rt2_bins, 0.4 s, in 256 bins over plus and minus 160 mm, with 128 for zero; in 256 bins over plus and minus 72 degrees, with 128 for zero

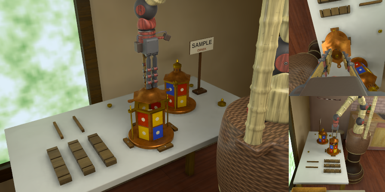R 433 241 1038, 1 -1 -100, 99 -12 1, 35. Base. Camera -402 743 1444, 78 -45 -43, -52 -86 -5

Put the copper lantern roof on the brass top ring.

0 127 128 125 128 128 128 255 128 128 128
